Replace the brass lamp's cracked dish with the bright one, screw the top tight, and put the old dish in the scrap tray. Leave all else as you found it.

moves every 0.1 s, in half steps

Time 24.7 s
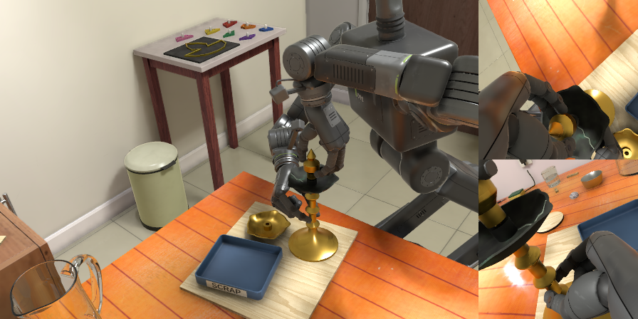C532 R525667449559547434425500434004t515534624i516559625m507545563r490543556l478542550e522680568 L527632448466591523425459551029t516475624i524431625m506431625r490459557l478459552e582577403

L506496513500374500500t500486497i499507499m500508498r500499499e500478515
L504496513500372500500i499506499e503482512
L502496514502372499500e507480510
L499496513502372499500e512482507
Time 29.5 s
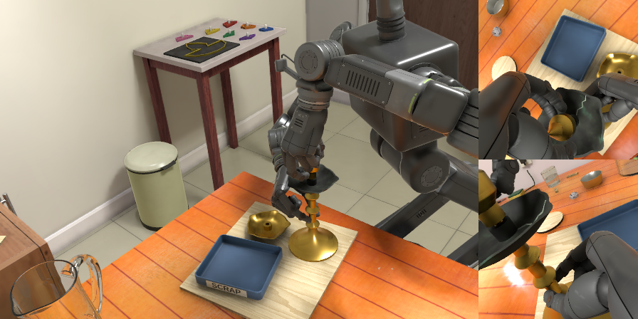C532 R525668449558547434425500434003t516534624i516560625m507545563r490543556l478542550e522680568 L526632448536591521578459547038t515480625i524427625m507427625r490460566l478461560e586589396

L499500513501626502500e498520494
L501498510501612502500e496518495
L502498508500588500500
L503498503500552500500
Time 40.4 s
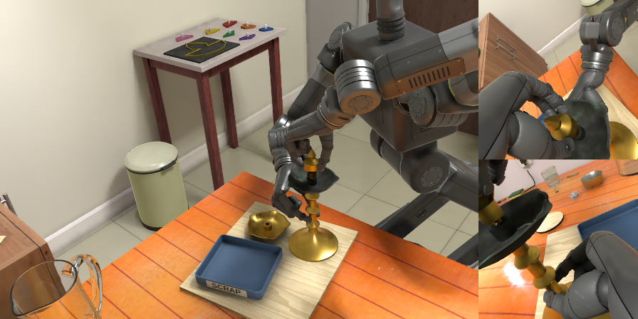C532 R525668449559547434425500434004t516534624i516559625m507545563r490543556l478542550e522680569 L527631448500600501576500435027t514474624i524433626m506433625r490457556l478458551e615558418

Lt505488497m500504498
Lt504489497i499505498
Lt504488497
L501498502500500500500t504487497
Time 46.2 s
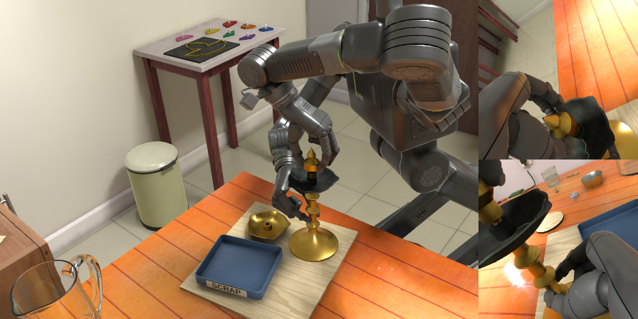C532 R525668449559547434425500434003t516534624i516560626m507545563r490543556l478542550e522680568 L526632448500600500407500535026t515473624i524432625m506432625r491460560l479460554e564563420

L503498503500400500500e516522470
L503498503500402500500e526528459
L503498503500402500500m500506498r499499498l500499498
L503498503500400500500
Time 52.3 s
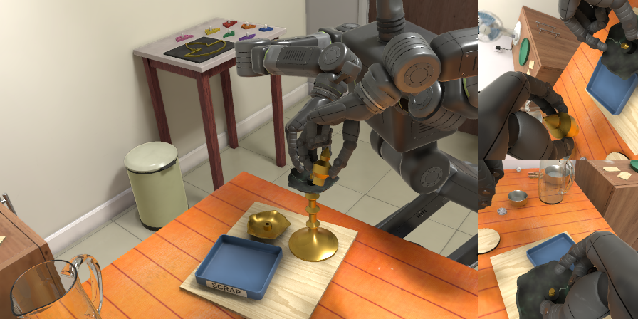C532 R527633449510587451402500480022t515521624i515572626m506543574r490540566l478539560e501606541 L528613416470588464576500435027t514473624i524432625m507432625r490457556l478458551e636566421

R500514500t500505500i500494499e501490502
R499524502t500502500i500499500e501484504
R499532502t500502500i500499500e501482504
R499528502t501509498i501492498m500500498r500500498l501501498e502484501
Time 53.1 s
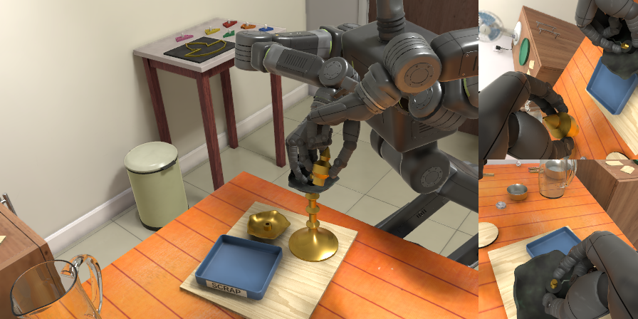C532 R527641449510587451402500480007t515531623i516563624m506543572r490540564l479539558e501601542 L528613416470588464576500435027t514473624i524432625m507432625r490457556l478458551e636566421

Rt499494501i499505501m500500502r500500502l500500502
Rt500492502i499507502m500500502r500500502l500500502
Rt500491502i499508502m500500502r500500502
R501500502t501505499i501496499
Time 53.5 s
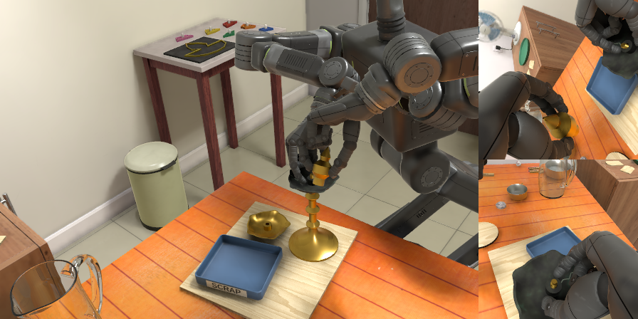C532 R527641449510587451402500480016t515525624i515569626m506543573r490540565l478539559e501601542 L528613416470588464576500435027t514473624i524432625m507432625r490457556l478458551e636566421

Rt501516496i502485496m500500498r500501498l500500498e504486499
Rt501520495i502481495m500500497r500500497l501500497
Rt500512497i501489497m500500497r500500497e506474500
Rt501508498i501492498m500500497r500500497l501501498
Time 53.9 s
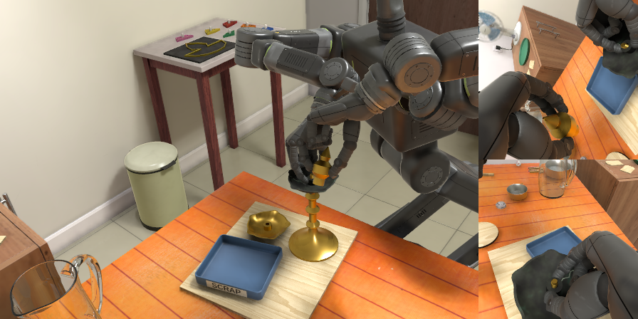C532 R527641449510587451402500480005t515533623i516562624m506543570r490540562l479539556e502599543 L528613416470588464576500435027t514473624i524432625m507432625r490457556l478458551e636566421

Rt501508498i501491498m500500497r500500497l501501498
R501500502t502510497i502490497m500500497l500501498
Rt502511497i502489497m500500497r500500497l500500498
R501498502t502512497i502488496m500500497l500500498
R501494502t501512497m500500497r500501497l500501498 Lt502487496i499508498
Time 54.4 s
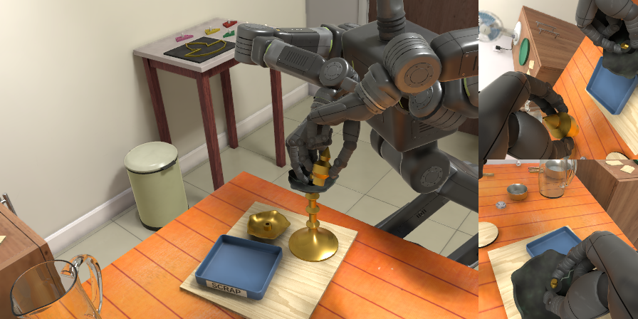C532 R527641449510587451402500480005t516533623i516562625m507543565r490540559l479540553e502597543 L528613416470588464576500435027t514473624i524432625m507432625r490457556l478458551e636566421

R501488502t501513496i501487496m500501498l500501498
R501484502e508478498
R501478504t502515495i502485495m500501499r499501499l500501499e509468502
R499474504t503516495i503483494m500501499e511462503
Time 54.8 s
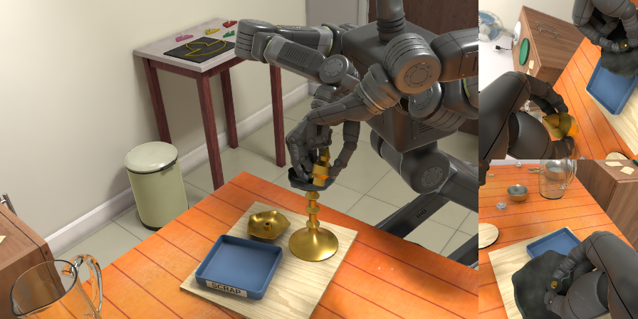C532 R527639449510587451402500480006t515533623i515562625m507544563r490541556l478541551e503594543 L528613416470588464576500435026t515473624i524432625m507432625r490457556l478458551e636566421

R501468504t503517495i503482494r499502499e511464503
R501468502t503518494e512464505
R499468502e512466505
R490468501e512468505
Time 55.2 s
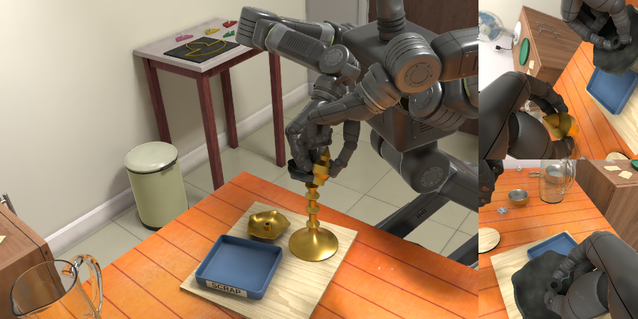C532 R527634449510587451402500480005t515533624i515562625m507545562r490543556l478542551e505587545 L528613416470588464576500435026t515473624i524432625m507432625r490457556l478458551e636566421

R470468496
R439472490
R411488486
R398510484
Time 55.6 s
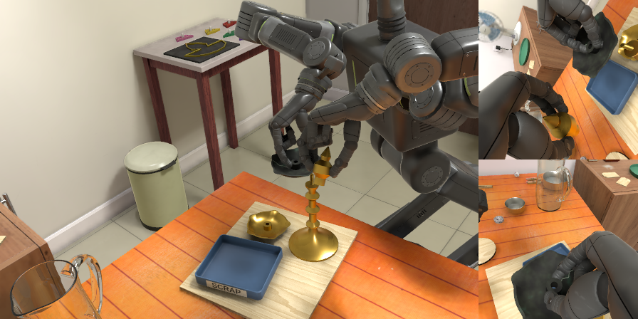C532 R516629446510587451402500480005t515533624i515562625m507545562r490543556l478542551e503586548 L528613416470588464576500435026t515473624i524432625m507432625r490457556l478458551e636565421

R403538482e478550504
R418564482e480562495
R434584481e483572486
R446592480e487586483
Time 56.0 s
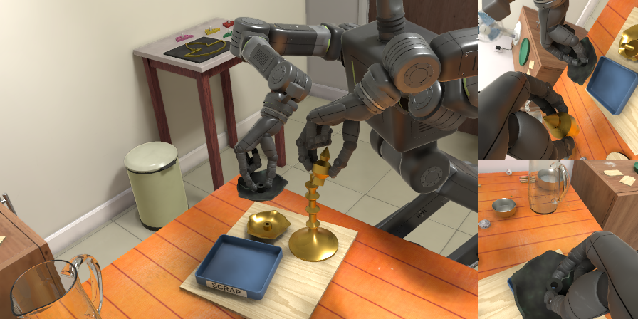C532 R498641442511587452402501480005t515533624i515562625m507545562r490543556l478542551e499597548 L528613416470588464576500435026t515473624i524432625m507432625r490457556l478458551e636566421

R454602478e490596480
R458602477e498602478
R462596478e506588477
R467588478e512580478
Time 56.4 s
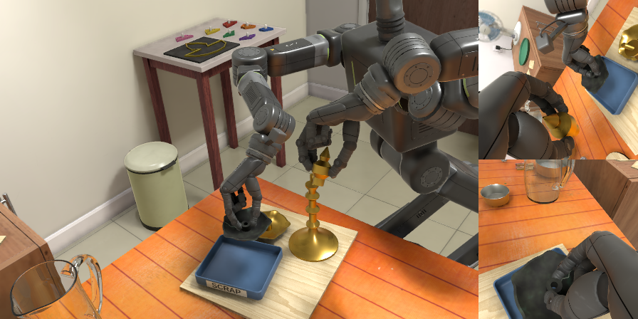C532 R489662437511587452402501480005t515533624i515562625m507545562r490543556l478542551e498616545 L528613416470588464576500435026t515473624i524432625m507432625r490457556l478458551e636566421

R474574482e514562477
R482554487
R490526493
hold
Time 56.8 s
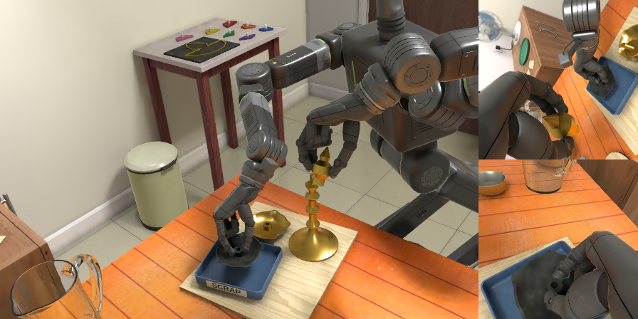C532 R484674434511587451402501480005t515533624i515562625m507545562r490543556l478542551e500625542 L528613416470588464576500435026t515473624i524432625m507432625r490457556l478458551e636565421

hold
R501496504
hold
R501498502
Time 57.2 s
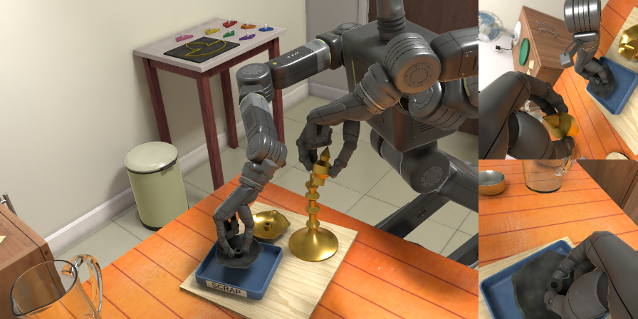C532 R484675434510587451402500480005t515533624i515562625m507545562r490543556l478542551e500626542 L528613416470588464576500435026t515473624i524432625m507432625r490457556l478458551e636565421

R502506499499500502500
R503518497497500503500e507528494
R503530497e509544495 Lt500487497
R502534499e509542495
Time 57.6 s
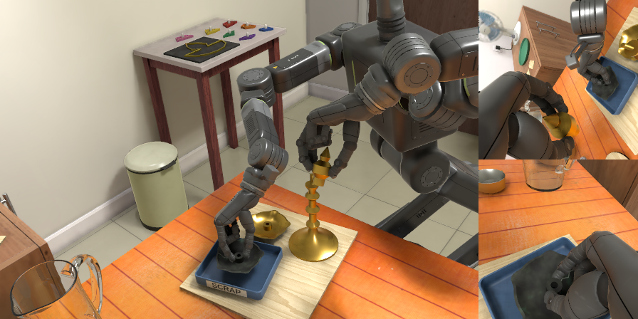C532 R484678433509586450402499480005t515533624i515562625m507545562r490543556l478542551e501630541 L528613416470588464576500435026t515473624i524432625m507432625r490457556l478458551e636566421

R501526502
R501516502
hold
hold
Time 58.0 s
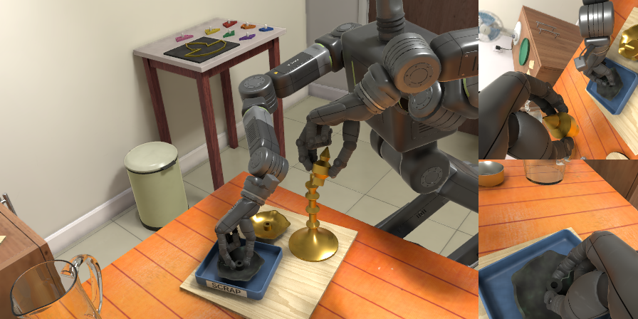C532 R484683433509586450402499480005t515533624i515562625m507545562r490543556l478542551e502634541 L528613416470588464576500435027t514473624i524432625m507432625r490457556l478458551e636566421

R503496503
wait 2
R501498502t502509497i502491497
Rt499500500i500499500
Rt500499500i500501500
Rt500499500i500501500
Rt500498500i500502500
Rt500497500i500502500
Rt500490500i499508500m500499504r500498504l500499503
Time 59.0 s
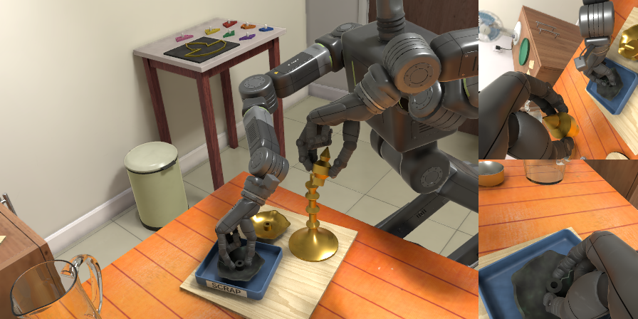C532 R484683433509586450402499480010t515530624i515565625m507545562r490543556l478542551e502634541 L528613416470588464576500435027t514473624i524432625m507432625r490457556l478458551e636566421

Rt500488500m500499506r500499504
Rt500489500i500505500m500500506r500498507l501498506
Rt500492500m500500506l500499503
Rm500500506r500500503l500500503
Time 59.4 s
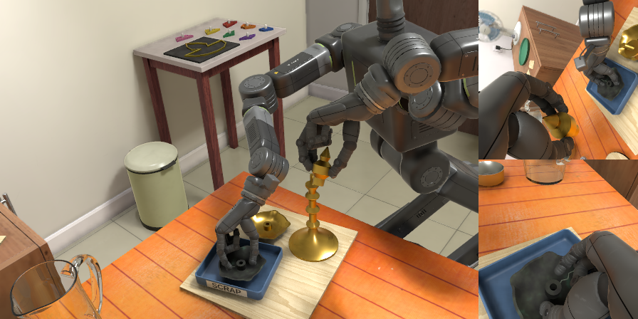C532 R484683433509586450402499480024t515519624i515572625m507544569r490541563l478540556e502634541 L528613416470588464576500435027t514473624i524432625m507432625r490457556l478458551e636566421

Rr500500502l500500502
R502496501t500498501i500501500r500500502
R502494501t500503500i500497499r500499502l501499502
R502488501t501510499i501491498m500500498r500500499l501499500
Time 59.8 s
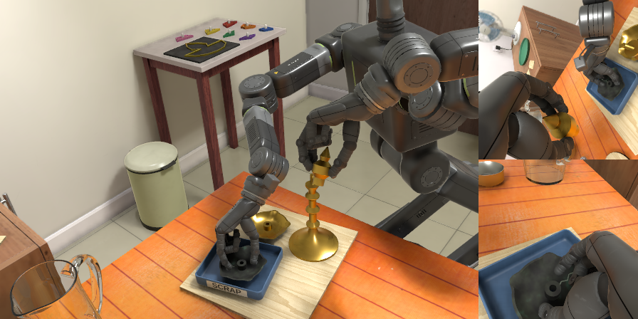C532 R484683433509586450402499480025t515518624i515572625m507544574r490540565l478540558e502634541 L528613416470588464576500435027t514473624i524432625m507432625r490457556l478458551e636566421

R501476504t501517497i502485497m500500497r500500497l501500498 Lt502487497i498508498
R504462513t501516497i502487497m500500497
R513446532t499495501i499509502m499500502r500500502l500500502
R524444555i498514503m499500502r500500502l500500502
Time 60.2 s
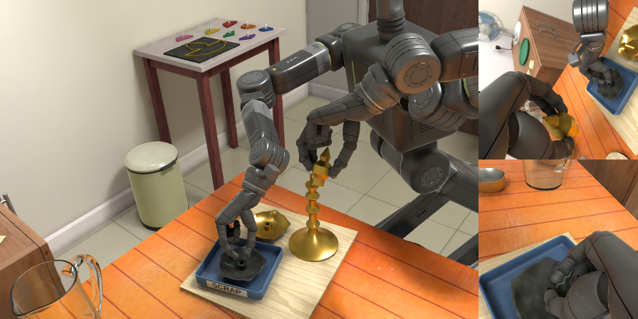C532 R485676435509586450402499480005t516532622i517560623m506544571r490540563l479540557e500630544 L528613416470588464576500435027t515473624i523432625m507432625r490457556l478458551e636566421

R534448576m500500502r500500502
R542472590501500498500m500500501r500500501l500500501
R546494595
R547516591m500500501r500500501
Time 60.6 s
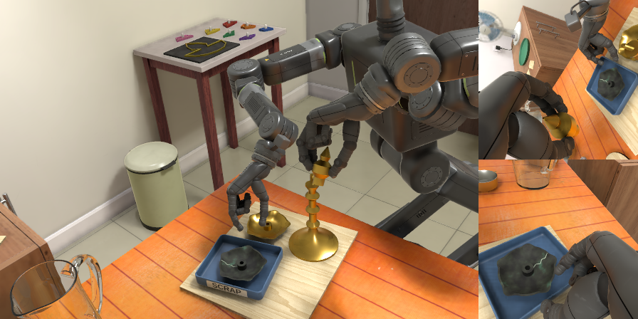C532 R493670451510586450402499480022t515522624i515572625m506544574r490540565l478539559e494627558 L528613416470588464576500435027t515473624i523432625m507432625r490457556l478458551e636566421

R544530581502500499500l501500500
R537530564
R525522545
R514514527
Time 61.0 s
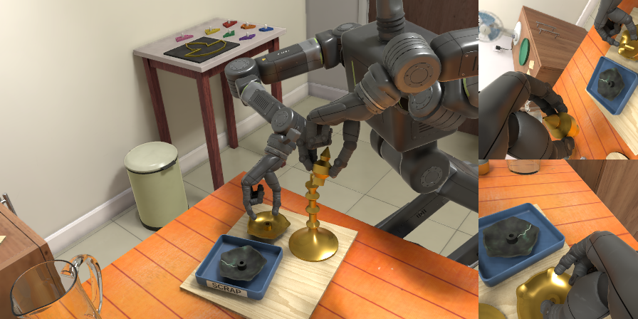C532 R500675465509586451402499480022t515521624i515573625m506544574r490540566l479539559e492630568 L528613416470588464576500435027t515473624i523432625m507432625r490457556l478458551e636566420

hold
hold
hold
R502504499t500502500i500497500
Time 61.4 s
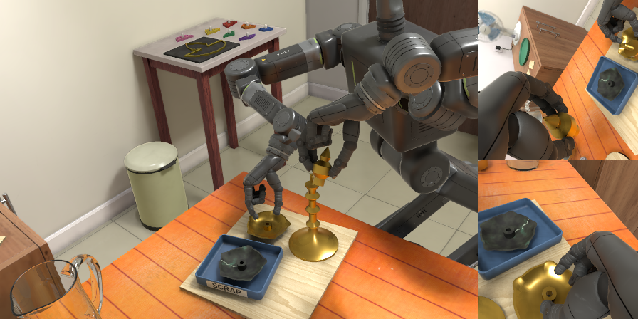C532 R500676466510587451402500480022t515521624i515573625m506544574r490540566l479539559e492631569 L528613416470588464576500435027t515473624i523432625m507432625r490457556l478458551e636566420

R503512497i500498500
R503524497t501508499i501492498m500500499r500500499l500500499
R501530498t500503500i500497500m500500501r500500501l500499500 Lt500487497
R502528499t500505499i500494499m500500499r500500499l500500499
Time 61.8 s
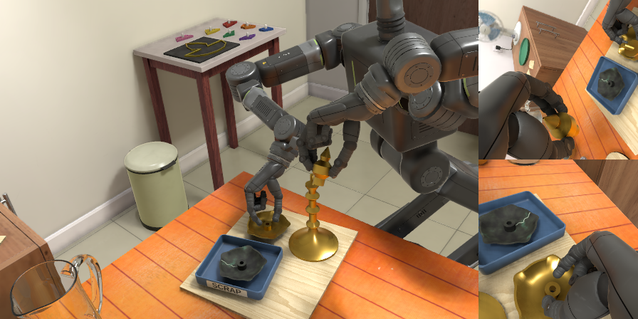C532 R501682465510587451402500480014t515527624i516567625m506544574r490540566l479539559e493634568 L528613416470588464576500435027t515473624i523432625m507432625r490457556l478458551e636566421

R502520499t499499501i499502501m500500501r500500501l500500501
R501510502t500503500i500497500m500500499r500500499l501500500
R501502502t501510498i501491498m500500497r500500497l500500498
Rt500498500i500501500m500500501r500500501l501500500
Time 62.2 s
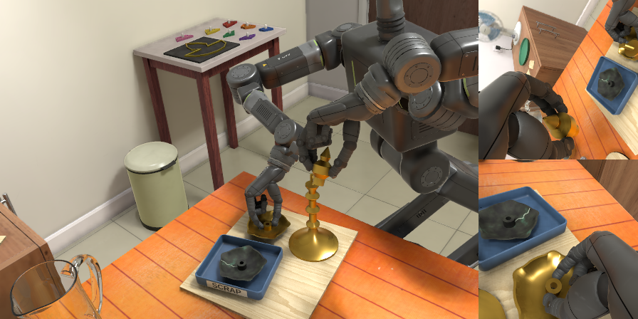C532 R501684465510587451402500480008t515531623i516563625m506544572r490540564l479539558e493635567 L528613416470588464576500435027t515473624i523432625m507432625r490457556l478458551e636566421

Rm500500502r500500501l500500501
Rt499494501i499506501m500500502
R501498502t500505499i500495499l500501500
R501500502t501515497i501486497m500500497r500500497l500500498
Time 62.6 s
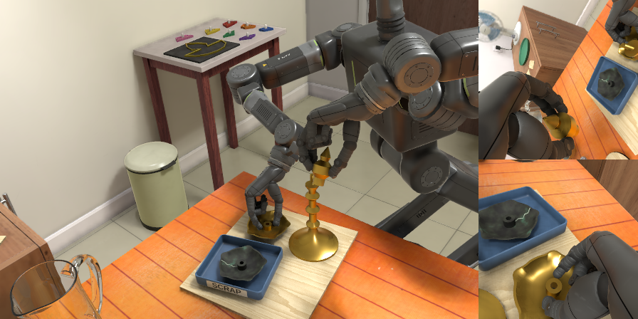C532 R501684465510587451402500480011t515528624i515565625m506544574r490540566l479539559e493635567 L528613416470588464576500435027t515473624i523432625m507432625r490457556l478458551e636566421

Rt500504500i500496500m499500500r500500501l501500500
Rt500498501i500502501m500500501r500500501l500500501
Rt501506498i501494498m500500499r500501500l501500500
Rt501514496i502486495m500500497r500500497l500500497
Rt502517495i503483494r500500497
Rt501517495m500500497r500500497
